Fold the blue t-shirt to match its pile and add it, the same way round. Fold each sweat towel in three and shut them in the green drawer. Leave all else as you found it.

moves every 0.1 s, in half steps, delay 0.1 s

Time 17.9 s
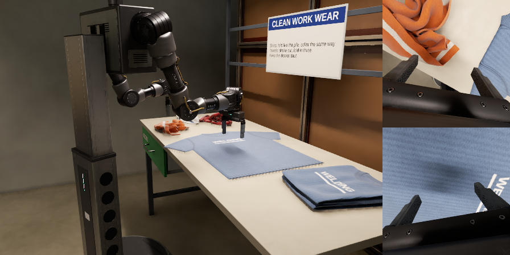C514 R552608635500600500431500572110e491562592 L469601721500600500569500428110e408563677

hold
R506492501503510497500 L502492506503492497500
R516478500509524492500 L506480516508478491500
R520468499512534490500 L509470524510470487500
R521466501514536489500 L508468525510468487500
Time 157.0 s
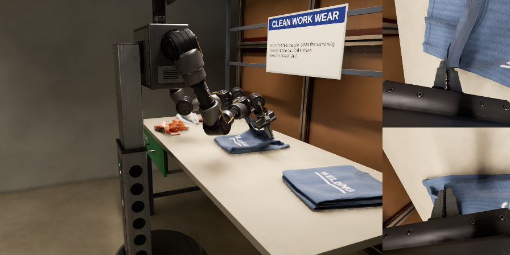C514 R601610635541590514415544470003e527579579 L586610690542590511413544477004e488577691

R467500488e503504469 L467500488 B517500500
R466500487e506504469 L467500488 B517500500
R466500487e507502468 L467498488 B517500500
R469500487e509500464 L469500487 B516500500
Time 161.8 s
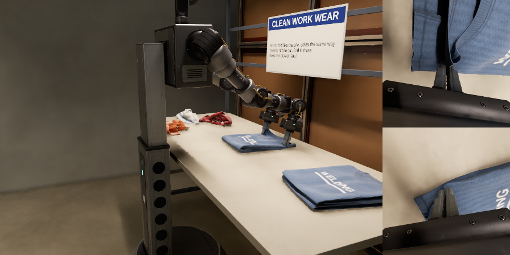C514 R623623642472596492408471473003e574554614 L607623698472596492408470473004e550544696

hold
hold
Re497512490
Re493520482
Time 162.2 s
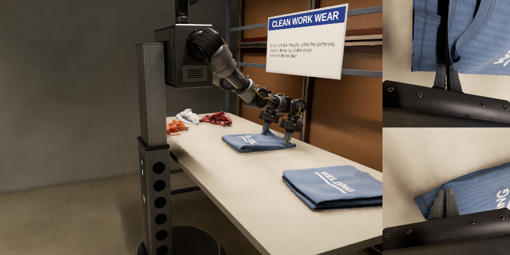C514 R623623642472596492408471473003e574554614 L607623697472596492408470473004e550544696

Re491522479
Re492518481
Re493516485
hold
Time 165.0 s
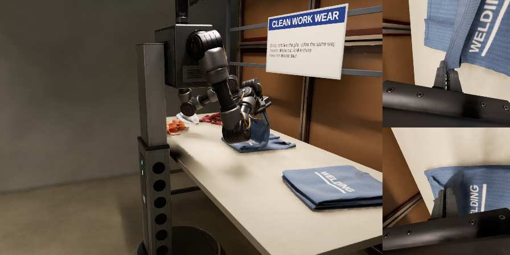C514 R595591634544589516417546469003e547583563 L579592690545589510414546480004e494582715

R489472496504498489500 L487472497
R521488506500498500500 L521488506500500500500
R541498512498500507500 L545498510498500507500
R550500513498500507500 L550502513499500508500
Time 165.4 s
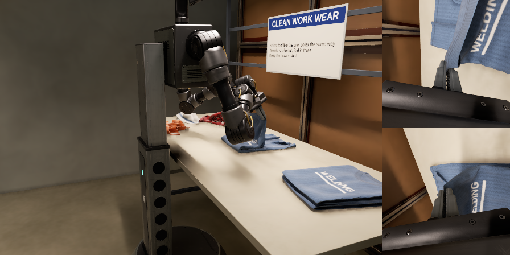C514 R592585634550584520422554469003e549582560 L576585689554584512418555482004e493581721

R550500513497500505500 L548500515499500508500
R544500513497500505500 L544498513499500506500
R530498509498500504500 L530498509498500504500e527492485
Le513494500
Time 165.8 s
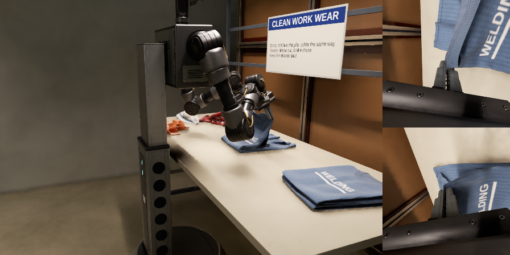C514 R602585636546587518419549468003e550582569 L586585691548587510415549481004e501581712

R503498500
L497500500502500499500
hold
hold
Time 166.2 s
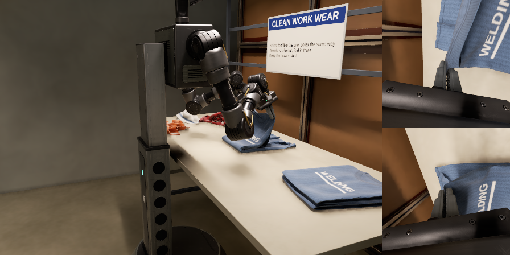C514 R604585637545588518419548468003e551582570 L588585692548587510415549481004e502580712

hold
hold
hold
hold
hold
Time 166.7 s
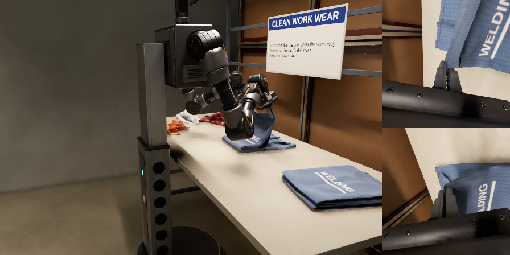C514 R604585637545588518419548468003e551582570 L587585692548587511415549481004e502580713

R510500502498500501500 L511500504500500503500
R521500506498500504500 L521500506499500506500
R528500508497502505500 L528498508499500506500
R528500508497502505500 L528498508499500506500
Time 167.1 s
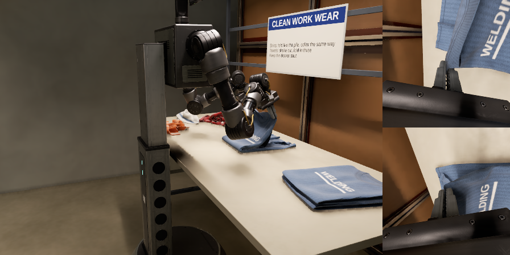C514 R606585638543589517418546468003e551581573 L590585693545589510413546481004e504579711

R526500507498500504500 L526498507498498504500
R524500506498500504500 L524500506498498504500
R524498506498500504500 L525498508499500506500
R526498507498500504500 L525498508499500506500
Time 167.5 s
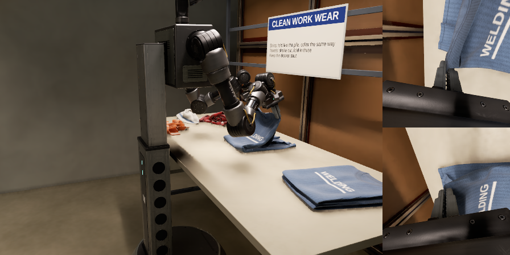C514 R611585639540590516416543467003e553580578 L595585694542590509412543480004e510578707

R526500507498500504500 L526500507499500506500
R524500506498500504500 L524500506499500506500
R514498504498500504500 L514498504
hold
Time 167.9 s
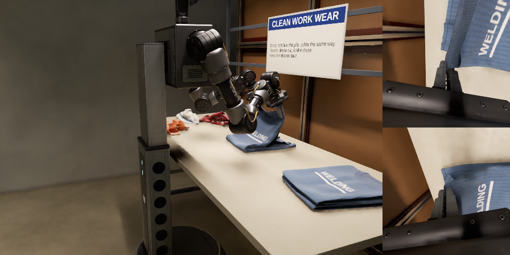C514 R616585641537592514415540466003e556579583 L600585696538592509410539480004e515575705

hold
hold
R500500500
hold
hold
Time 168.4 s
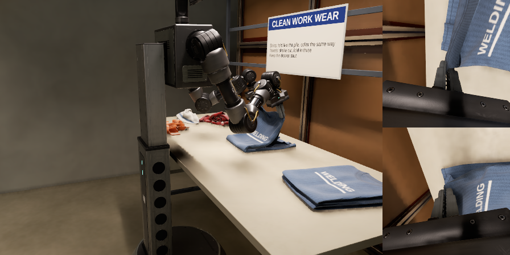C514 R617585641536592514414539466003e556578584 L601585696538592509410539480004e516575704

hold
hold
R500502500 L500502500
R503520500498502507500 L503520500498498507500
R504540499496504511500 L504538502496498514500
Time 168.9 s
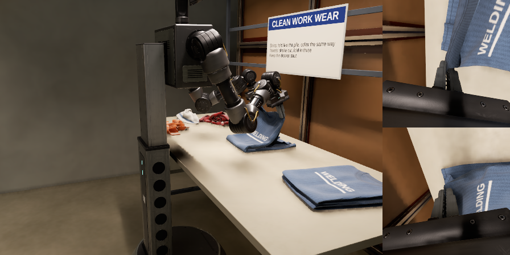C514 R617585641536592514414539466003e556578584 L601585696538592509410539480004e516575704

R506548501494504515500 L506548501496498517500
R506550501494504515500 L506548501497498515500
R503548500494504515500 L504548499497496515500
R503548500494504515500 L504548502496496514500
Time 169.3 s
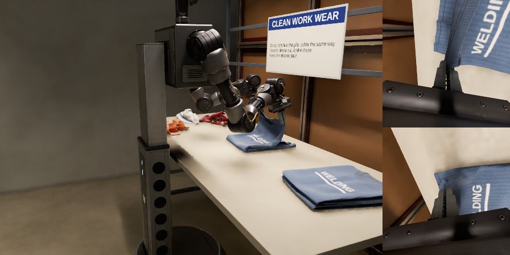C514 R618596641526596509409527468003e555578587 L602595696526596507407527477004e517575701

R503548500494504515500 L503548500494498515500
R504548502494504515500 L504548502496498517500
R504548499494504515500 L506546501497496515500
R503544500496504514500 L506542501497496515500
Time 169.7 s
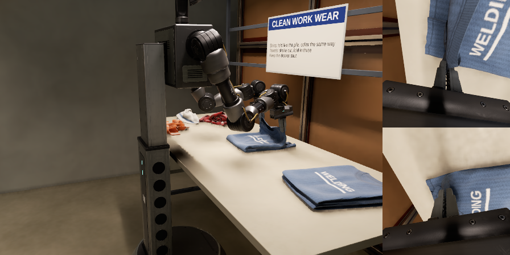C514 R619606641515599504406516470003e555577591 L603606696515599504405516474004e520573697

R501528502498502510500 L500528500
hold
hold
hold
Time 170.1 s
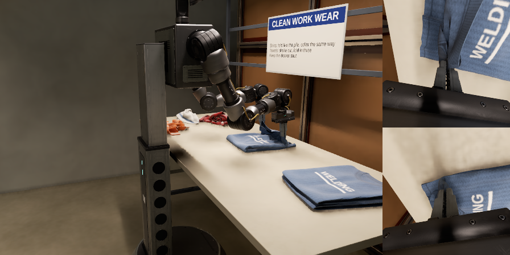C514 R619611641510599503405510471003e555577594 L603610696510599503404510473004e522572696

L500500500
hold
hold
B502500500
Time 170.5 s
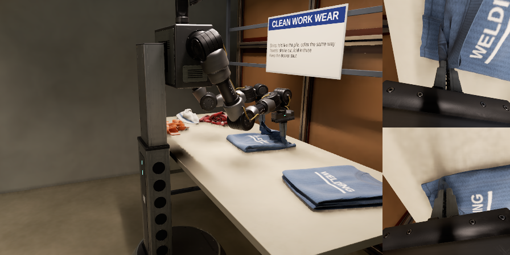C514 R619611641510599503405510471003e555577593 L603611696510599503404510473004e522572696

B504500500
B506500500
B507500500
B509500500
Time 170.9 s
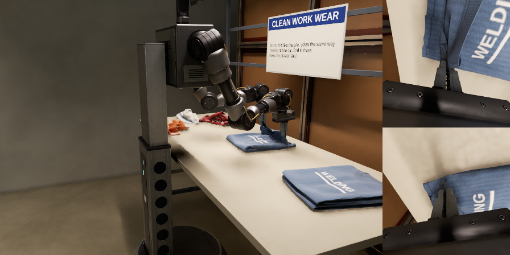C514 R621610642510599503405510471003e556577594 L605610697510599503404510473004e524572696

B510500500
L500500500498500501500 B510500500
B510500500
B510500500
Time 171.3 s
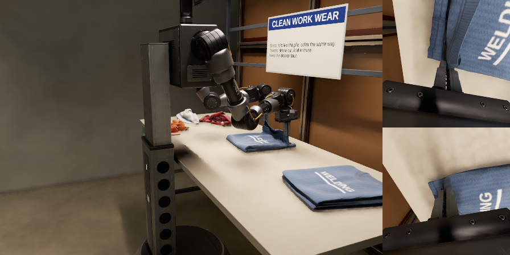C514 R625611643510599503405510471003e560577595 L609611698510600502404510473004e527572698

B509500500
B507500500
B506500500
B504500500
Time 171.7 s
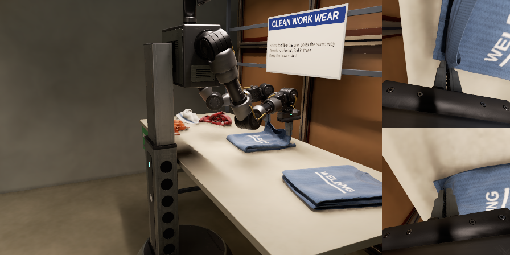C514 R628611645510599503405510471003e564577597 L612611700509600502404510473004e531572699

hold
hold
hold
hold
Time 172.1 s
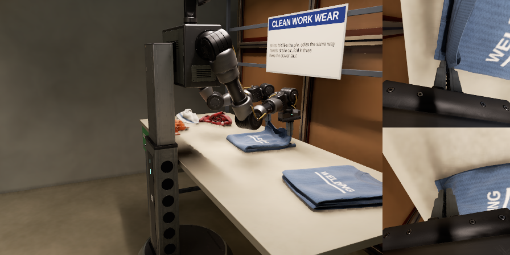C514 R629611645510599503405510471003e565577597 L613611700509600502404510473004e532572699

hold
hold
hold
hold
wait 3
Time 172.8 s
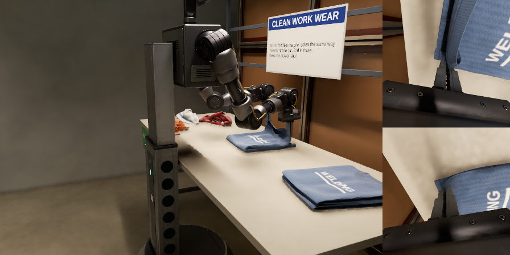C514 R629611645510599503405510471003e565577597 L613611700509600502404510473004e532572699

hold
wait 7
R506510501496500508500 L504510502498500507500
R510520502496500517500 L510520502496500517500
R514524504495502519500 L514524501494500521500
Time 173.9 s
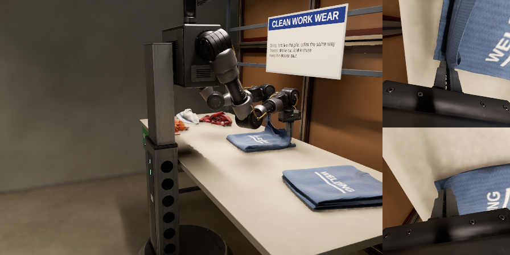C514 R629612645506600501405506470003e565576598 L613612700506600501404506473004e533571699

R513524503495502519500 L514524501495500519500
R513522500494502518500 L513524503495500519500
R511522501494500518500 L511522501495500519500
R511522501494500521500 L511522501495498519500
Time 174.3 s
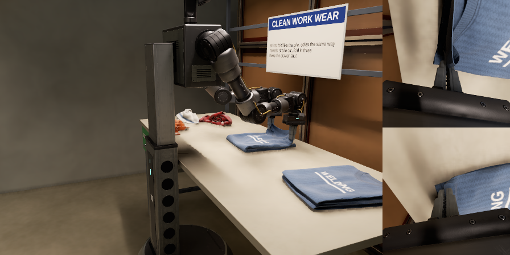C514 R632617645492600497405492471003e571571604 L616617701491600497404491473004e542564697

R513522503494502521500 L513522503495498519500
R511518504494502515500 L511518504494500515500
R507514502496500511500 L509514505497500513500
R506510501498500510500 L507514505499500511500
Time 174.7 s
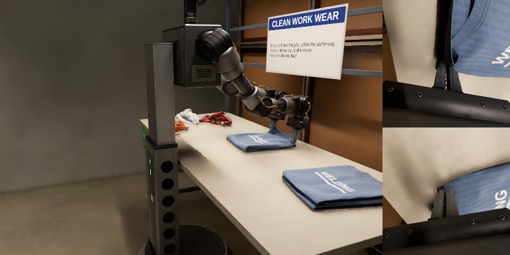C514 R635622646479598493406478473003e578564609 L619622701479598493406478473004e554552698

R503508500499500508500 L502508499498500507500
Le526456512
R500502500 L496504498498500501500
hold
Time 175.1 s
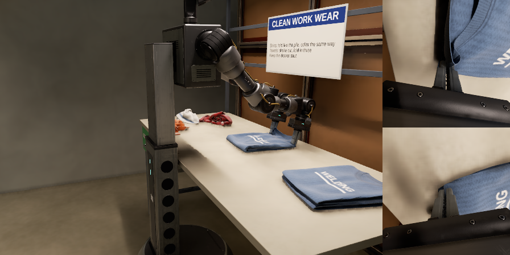C514 R635623646474596493408474473003e582559612 L620623701475596493407474473004e563537700

hold
hold
R502500499498500501500
R500500500498500501540 L500500500500500500540
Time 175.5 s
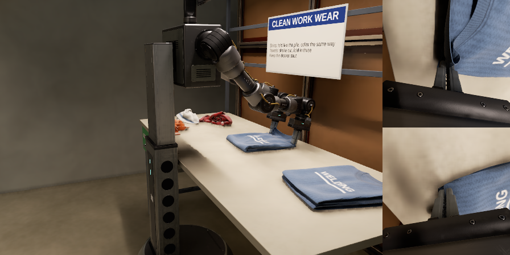C514 R635623646475597493407474473003e582559612 L619623701475596492407473473004e563536701

R500496500500500500540 L500498500500500500540e497508503
R500494500500500500540 L500494500500500500540e491522505
R500494500500500500540 L498494501500500500540e489524506
R500496500500500500540 L499498498500500500540e494512502
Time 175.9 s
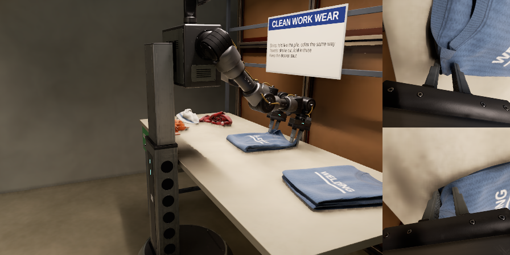C514 R635622646474596492408473473033e582559612 L620622701475596493407474473032e562538701

R500498500500500500540 L499500498500500500540
R499500498500500500532 L499500498500500500533
hold
hold
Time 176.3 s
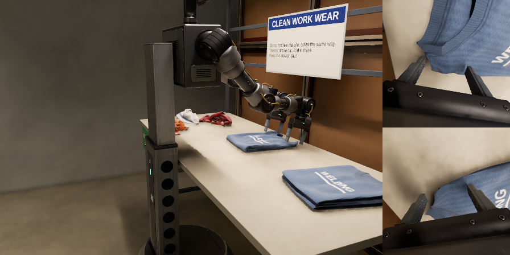C514 R635622646475596493407473473086e582559612 L619622701475596493407474473086e561540701

hold
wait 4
R497486500501500494500 L502486499501500494500
R497472500502502490500 L500472497502500490500e455570499
R496464498504502486500 L493464498504500486500e451572497
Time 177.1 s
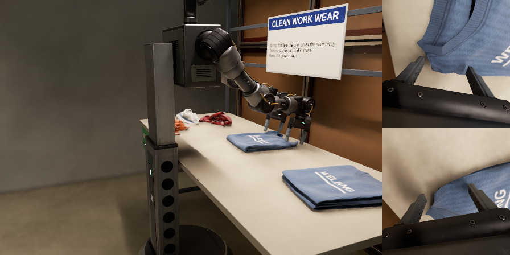C514 R635622646475596493407474473086e581560611 L620622701475596493407474473086e559543701

R496460498504500486500 L494460502504500486500e458554490
R496470498504500489500 L496470501504500489500
R499484498 L499484498
R500498500
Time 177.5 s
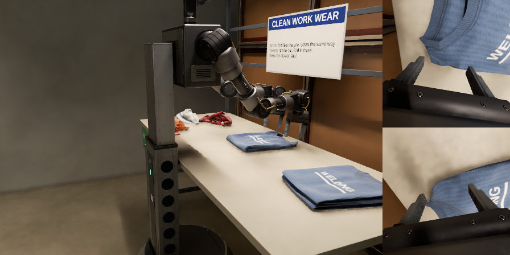C514 R634614646485599496405484473086e577566608 L619614701485599496405485472086e550556699

R497498500500494497483 L497496500500494500484
R489488499502484493500 L490488498501482494500
R482480494504474492500 L482480494502472490500
R481476493505470491500 L478478492505468491500
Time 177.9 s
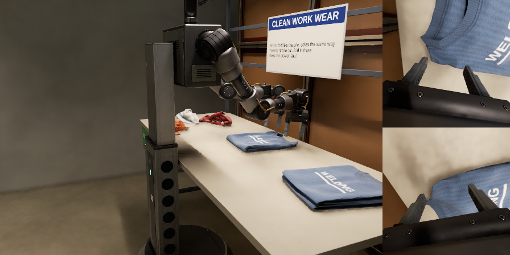C514 R634612645488599496406487468085e575568606 L618612701487599495407486467070e548558698

R481478493504472492500 L481478493505470491500
R483480496504472492500 L483480496505470491500
R485480497502470490500 L483480496505468491500
R482480497504470489500 L483480496505468491500e470524504
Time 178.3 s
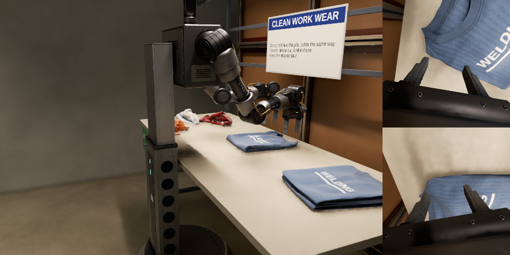C514 R630608644495600497414495449069e570572604 L614608699496600497416495447070e540566696

R481478495505472491500 L481478495504470492500e472522510
R481478495505472491500 L481478495504470492500e475520510
R486482496504476492500 L486484496504474492500e479514507
R493492498 L493492498
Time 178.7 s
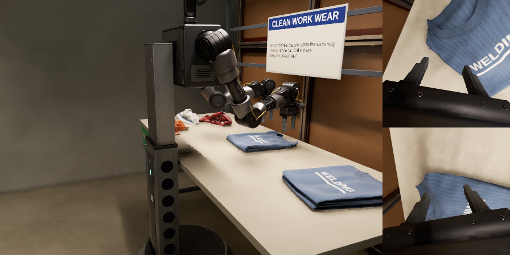C514 R626603643503600501427503432069e564575602 L610603698503600500430502429070e534570697

hold
hold
R500500500 L500500500500500500500
hold
